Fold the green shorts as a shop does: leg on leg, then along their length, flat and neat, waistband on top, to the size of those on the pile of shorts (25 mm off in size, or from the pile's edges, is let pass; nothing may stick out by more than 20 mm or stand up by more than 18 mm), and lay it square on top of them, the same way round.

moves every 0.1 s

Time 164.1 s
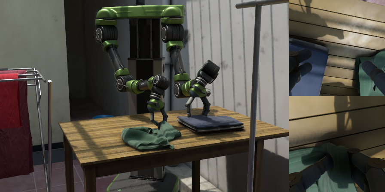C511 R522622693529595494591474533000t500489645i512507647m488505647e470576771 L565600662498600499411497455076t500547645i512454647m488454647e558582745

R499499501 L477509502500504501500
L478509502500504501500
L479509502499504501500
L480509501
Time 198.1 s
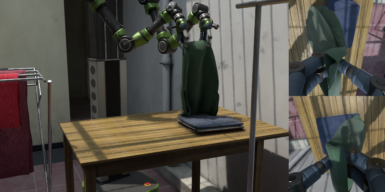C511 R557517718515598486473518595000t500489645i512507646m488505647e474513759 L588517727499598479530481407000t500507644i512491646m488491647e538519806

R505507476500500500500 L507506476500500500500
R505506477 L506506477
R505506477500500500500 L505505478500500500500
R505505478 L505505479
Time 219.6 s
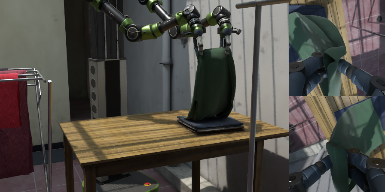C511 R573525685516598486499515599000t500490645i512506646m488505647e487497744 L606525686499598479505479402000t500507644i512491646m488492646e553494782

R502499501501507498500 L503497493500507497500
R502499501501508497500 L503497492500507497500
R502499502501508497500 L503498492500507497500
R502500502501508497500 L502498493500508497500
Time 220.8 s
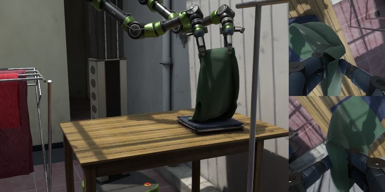C511 R576525685518597485517512598000t500490645i512506646m488505647e490494743 L609524680503598479486479403000t500507644i512491646m488492646e557486777

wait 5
L498497502
R498497500 L498496503500499500500
R498495501500499500500 L498494504500498501500
R498492502 L499492504
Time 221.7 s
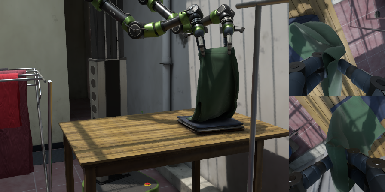C511 R576525685518597485516512598000t500490645i512506646m488505647e490493743 L609524681503598479487480403000t500507644i512491646m488492646e556487778

R497490504499498500500 L498490505500498501500
R497487505499498500500 L498488507500497501500
R497485506499498501500 L498486509500496502500
R497484507500497501500 L498484511499495502500
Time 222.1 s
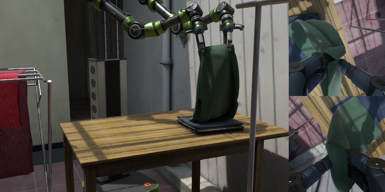C511 R576521686518597485514513598000t500490645i512506646m488505647e490494744 L609520683501598479491479403000t500507644i512491646m488492646e556488779

R497482508500497501500 L498483512500495502500
R497482509500497501500 L498483514500495502500
R497481511499497502500 L498482515500495502500
R497481513499496502500 L497482517500494503500
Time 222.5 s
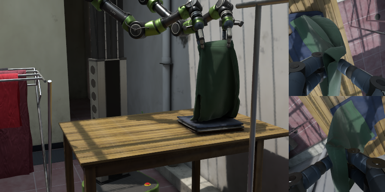C511 R575515689517597485510513599000t500490645i512506646m488505647e491493745 L608515687500598479498479402000t500507644i512491646m488492646e556490781

R497481515499496502500 L497483519500494503500
R496481516500496502500 L497483521500493503500
R496482518500496502500 L497484524500493503500
R496482521500496502500 L497484526500492504500
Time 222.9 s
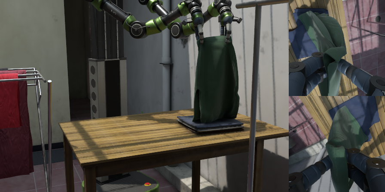C511 R575510694515598486505514599000t500490645i512506646m488505647e492493747 L608510693499598478505479402000t500507644i512491646m488492646e556494784

R496483525499496502500 L497485530501492504500
R496483527499495502500 L496485533501492504500
R496485530500495503500 L496487536501492504500
R495486531500495503500 L496488537500492504500
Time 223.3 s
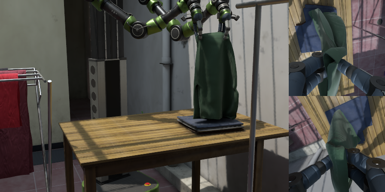C511 R574504704513598486498514599000t500490645i512506646m488505647e493493751 L607505706496598479517480404000t500507644i512491646m488492646e556498788

R495488532 L495490537500493504500
R495490532499497502500 L495491536500494504500
R495492531499497501500 L495494535501495503500
R495494530499497501500 L495495533501495503500
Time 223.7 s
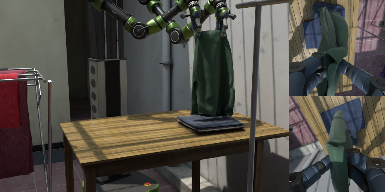C511 R574501714512598486495515599000t500490645i512506646m488505647e494494756 L607503716494597478524480405000t500507644i512491646m488492646e556503794

R494495529500498501500 L495497532501495502500
R494495528500498501500 L494497531500496502500
R494496527500498501500 L494498530500496502500
R494497527500498501500 L494497530500497502500
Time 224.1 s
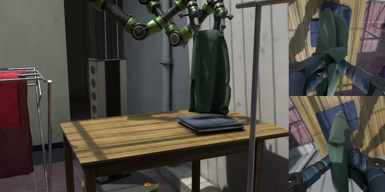C511 R572500724511598486492515598000t500490645i512506646m488505647e493496761 L605502728492597478530481406000t500507644i512491646m488492646e555507799

R494497526 L495498528500497502500
R494497525500499501500 L495498527
R495497523499499501500 L495499525500498501500
R495497523 L495498524500498501500
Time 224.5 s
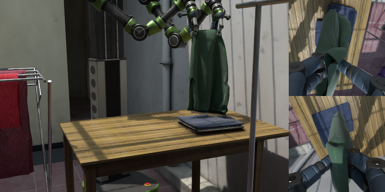C511 R571499733510598485490516598000t500490645i512506646m488505647e493497765 L604502737491597477533481407000t500507644i512491646m488491647e554510804

R495498521 L495498522
R495498519500499500500 L495498520501499501500
R495498516 L496499518501499501500
R495498515 L496499515
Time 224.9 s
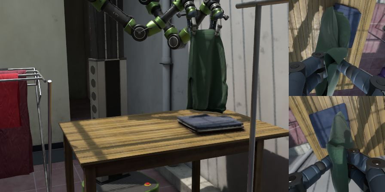C511 R571499739510598485489516598000t500490645i512506646m488505647e493497768 L603501744491597478534482408000t500507644i512491646m488491647e553512807

R496499512 L496499513
R496499510 L497499510
R497499507 L497499507
R497499505 L498499505
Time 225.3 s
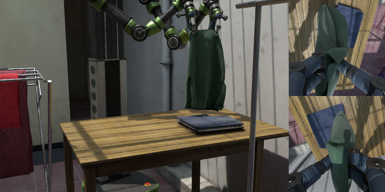C511 R570499742510598485489516598000t500490645i512506646m488505647e492498770 L603502747490597478535482408000t500507644i512491646m488491647e553513809

R497499503
hold
hold
hold
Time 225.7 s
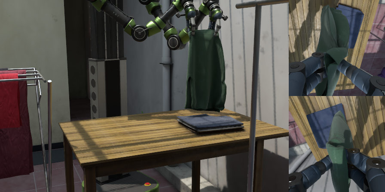C511 R570499743510598485489516598000t500490645i512506646m488505647e492498770 L603502747490597478534482408000t500507644i512491646m488491647e553513810

hold
hold
hold
hold
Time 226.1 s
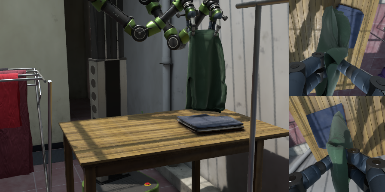C511 R570499743510598485489516598000t500490645i512506646m488505647e492498770 L603502747490597478535482408000t500507644i512491646m488491647e553513810

hold
hold
hold
hold
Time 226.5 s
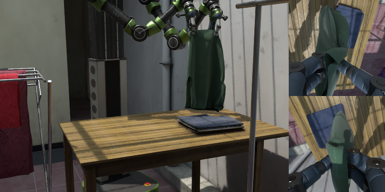C511 R570499743510598485489516598000t500490645i512506646m488505647e492498770 L603502747490597478535482408000t500507644i512491646m488491647e553513810

hold
hold
hold
hold
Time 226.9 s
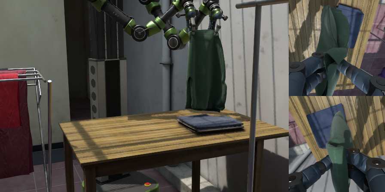C511 R570499743510598485489516598000t500490645i512506646m488505647e492498770 L603502747490597478535482408000t500507644i512491646m488491647e553513810

hold
hold
hold
hold
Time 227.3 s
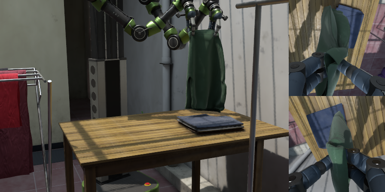C511 R570499743510598485489516598000t500490645i512506646m488505647e492498770 L603502747490597478535482408000t500507644i512491646m488491647e553513810

hold
hold
hold
hold
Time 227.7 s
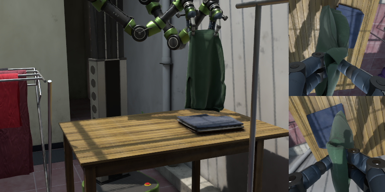C511 R570499743510598485489516598000t500490645i512506646m488505647e492498770 L603502747490597478535482408000t500507644i512491646m488491647e553513810

hold
hold
hold
hold
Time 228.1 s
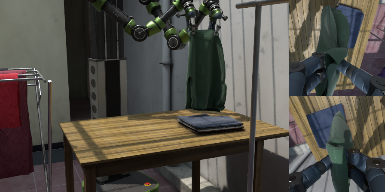C511 R570499743510598485489516598000t500490645i512506646m488505647e492498770 L603502747490597478535482408000t500507644i512491646m488491647e553513810

hold
hold
hold
hold
hold
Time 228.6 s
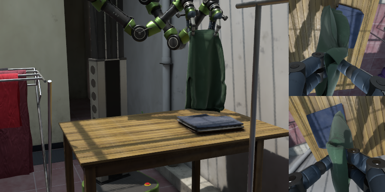C511 R570499743510598485489516598000t500490645i512506646m488505647e492498770 L603502747490597478535482408000t500507644i512491646m488491647e553513810

hold
hold
hold
hold
hold
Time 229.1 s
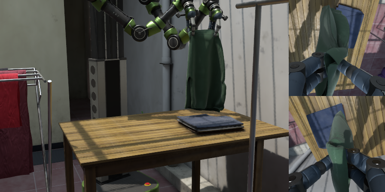C511 R570499743510598485489516598000t500490645i512506646m488505647e492498770 L603502747490597478535482408000t500507644i512491646m488491647e553513810

L498498500
R497499500 L497498499
R496499499 L497498498
R496500498 L497499498
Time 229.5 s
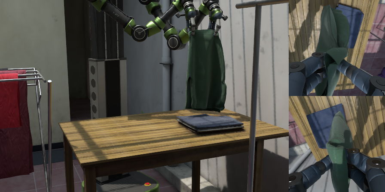C511 R570499743510598485489516598000t500490645i512506646m488505647e492498770 L603502747490597478535482408000t500507644i512491646m488491647e553513809

R496501497 L497500497
R496502497501500500500 L497501496
R495502496 L496502495501500500500
R495503495 L496502495
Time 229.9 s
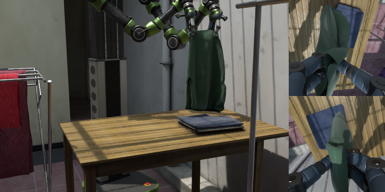C511 R569500742510599486489515598000t500490645i512506646m488505647e492499770 L602502745490597478534483408000t500507644i512491646m488491647e552513809

R495504494501501500500 L496503494501501499500
R495504494 L496503493501501499500
R495505493502501499500 L496504492
R495506492 L496505492501500499500
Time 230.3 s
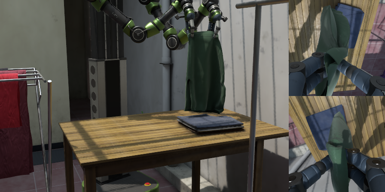C511 R568502739510599488490513599000t500490645i512506646m488505647e491500768 L601504743491597480533484407000t500507644i512491646m488491647e551513808

R495507491 L496505491501500499500
R495507491501500499500 L496506491502500499500
R495508490502500499500 L496506490
R496509490 L497507489502501499500
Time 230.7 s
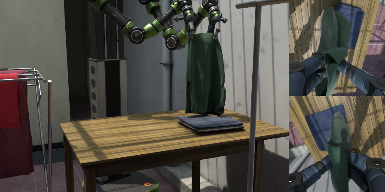C511 R567505736511599489491512599000t500490645i512506646m488505647e489501766 L600507740491598482533485407000t500507644i512491646m488491647e550513806

R496510488502500500500 L497508488
R496510488 L497508488502500499500
R497510486501500499500 L497508487
R497509484501500499500 L498508485
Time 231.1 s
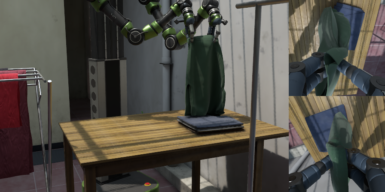C511 R567509732511599491491510599000t500490645i512506646m488505647e487503764 L600510735492598484533487406000t500507644i512491646m488491647e549513805

R498509482 L499507482500500499500
R498508480 L500507480
R499507478500500499500 L500506478
R499507478 L500506478
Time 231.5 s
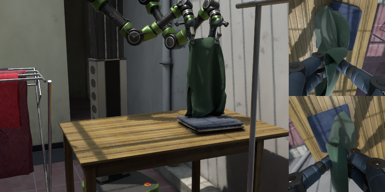C511 R567512725512599492491509599000t500490645i512506646m488505647e486503761 L600513728493598484532487406000t500507644i512491646m488491647e548512802

R500507478 L501506479500500499500
R500507479 L501506480
R500507480 L501506480
R500506480 L501506481
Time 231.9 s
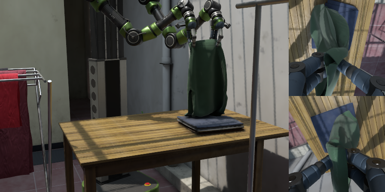C511 R568515718512599492491509599000t500490645i512506646m488505647e486503758 L601515721493599484532487406000t500507644i512491646m488491647e548510799

R500507481500499499500 L501506481
R500506481 L501506482499499499500
R500506482 L501505483
R500506483499500499500 L500505484
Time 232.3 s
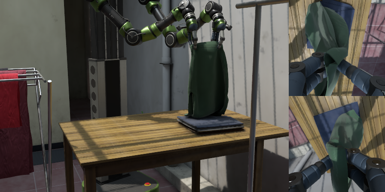C511 R569518711513599492490509599000t500490645i512506646m488505647e485503755 L602518715494598484533487406000t500507644i512491646m488491647e549509796

R500506483 L500505485
R500506484 L500505485
R499505485 L501505487
R500505486499499499500 L501504487499499499500
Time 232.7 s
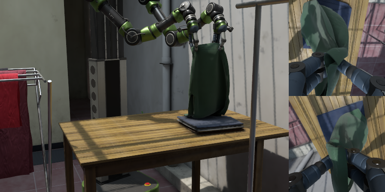C511 R569520706513599492490510599000t500490645i512506646m488505647e485503752 L602520710494598484533487406000t500507644i512491646m488491647e549507794

R499504488 L501504489
R499504489 L500504490
R499503491 L500503491
R499503492499500500500 L500503493
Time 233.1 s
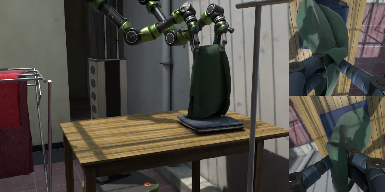C511 R570522702514599491489510599000t500490645i512506646m488505647e485503751 L603522706494598483533486407000t500507644i512491646m488491647e549506792

R499502493 L500502494
R499502494 L500501495500499500500
hold
R498500497 L499499498
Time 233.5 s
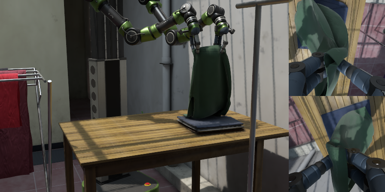C511 R570523700514599491489511599000t500490645i512506646m488505647e485502750 L603523704494598483534486407000t500507644i512491646m488491647e549505791

hold
hold
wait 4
R498500501 L499500501499500500500
R498501501 L499501501
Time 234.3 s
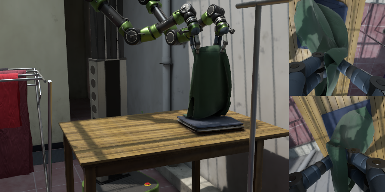C511 R570523700514599491489511599000t500490645i512506646m488505647e485502750 L603523704494598483534486407000t500507644i512491646m488491647e549505791

R498503500 L499504500
R498505499499499500500 L499505500499500499500
R498508498 L499508499
R498511497 L499510498499499500500
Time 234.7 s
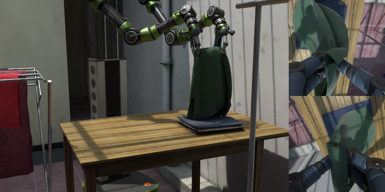C511 R570525699514599490489512599000t500490645i512506646m488505647e484503750 L603525704495598482534485407000t500507644i512491646m488491647e549506792

R498512497 L499513498
R498514496499499500500 L499514498499499501500
R498514496 L499516497
R498516496498499501500 L499516497499499500500
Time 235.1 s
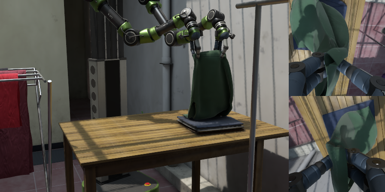C511 R571530698514599490488512599000t500490645i512506646m488505647e483504750 L604530702494598481535484408000t500507644i512491646m488491647e548506792

R499516496 L499517497499499500500
R498517496 L499517497
R498517496499499500500 L499517497499499501500
R498517495498499500500 L499517497499499501500
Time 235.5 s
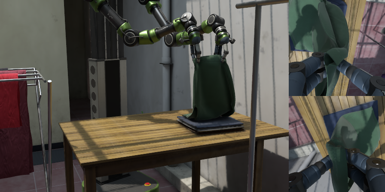C511 R571535697513599489487513598000t500490645i512506646m488505647e482504750 L604536701494598480535484408000t500507644i512491646m488491647e547507793

R498516495 L499517497
R498515495 L499516497498499500500
R498513496499499500500 L499514497
R498512497499499501500 L499513497499499500500
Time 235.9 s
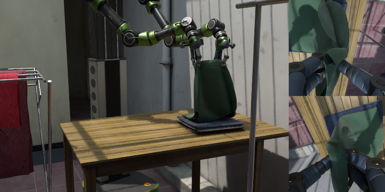C511 R571541695513598487486515598000t500490645i512506646m488505647e481505750 L604542700493597479537483409000t500507644i512491646m488491647e547508793

R498510497 L499511498
R498508497 L499509498499499500500
R498506498499500500500 L499506499
R498504499 L498504500
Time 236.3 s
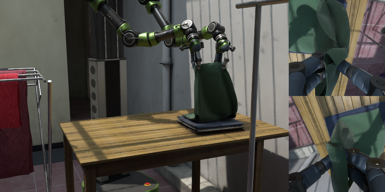C511 R571545694512598487486515598000t500490645i512506646m488505647e481505749 L604546699493597478537482409000t500507644i512491646m488491647e546508794

L498501500500500500500
hold
hold
L499499501
hold
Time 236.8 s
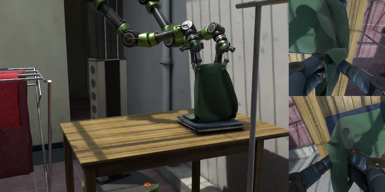C511 R571545694512598486486516598000t500490645i512506646m488505647e481505749 L604547699493597478537482409000t500507644i512491646m488491647e546508793

hold
R498498499
R497498498 L498498500
R498497495 L498498497
R498497494499500499500 L499497495
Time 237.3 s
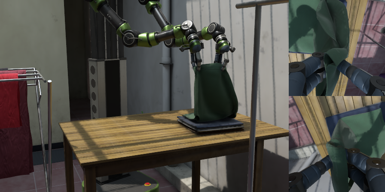C511 R571545693512598486486516598000t500490645i512506646m488505647e481505749 L604547698493597478537482409000t500507644i512491646m488491647e546508793

R498496491498500499500 L499497492499500499500
R498497490498500499500 L499496490498500498500
R499496488498500499500 L499496489
R499496487497500498500 L500495487497500498500
